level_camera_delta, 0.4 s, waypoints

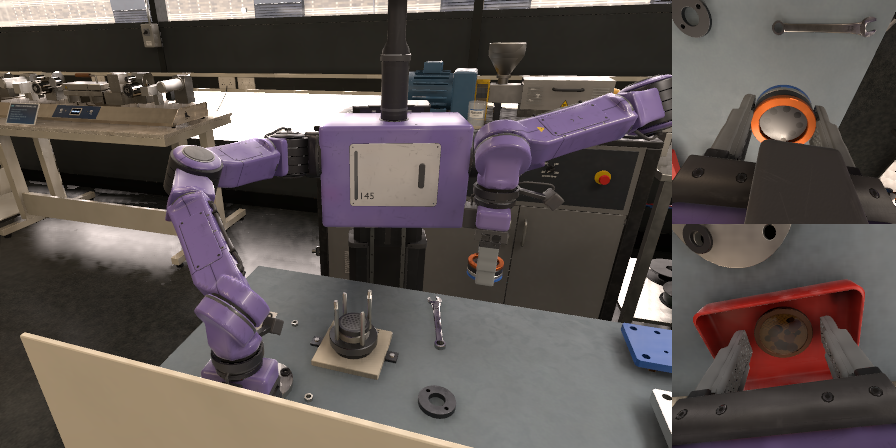R -142 537 449, -1 100 -5, 97 -1 -23, 73. L 251 386 651, 0 100 0, 32 0 95, 59. Base. Camera 557, -1 41 91, 100 2 0

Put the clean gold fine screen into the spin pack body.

R498441510504489500500 L500499500500500500490 B500500500
